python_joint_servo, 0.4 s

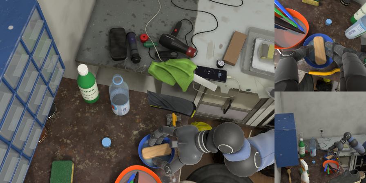R joints 1 27 22 124 48 -102 56, 602 -707 64, 47 -42 -77, -50 -85 15, 38, tips 0 -33 177, 15 25 178, -15 30 178. Torso joints 586. Camera 798 -530 992, -24 -37 -90, -84 55 0
arm.servo_j([0.022, 0.467, 0.389, 2.164, 0.837, -1.776, 0.982])
arm.gripper.move(0.038)
arm.move_thumb(0.000, -0.033, 0.177)
arm.move_index(0.015, 0.025, 0.178)
arm.move_middle(-0.015, 0.030, 0.178)
torso.move(0.586)

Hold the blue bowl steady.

arm.servo_j([0.023, 0.473, 0.385, 2.165, 0.835, -1.781, 0.989])
arm.gripper.move(0.042)
arm.move_thumb(0.000, -0.036, 0.177)
arm.move_index(0.015, 0.026, 0.178)
arm.move_middle(-0.015, 0.031, 0.178)
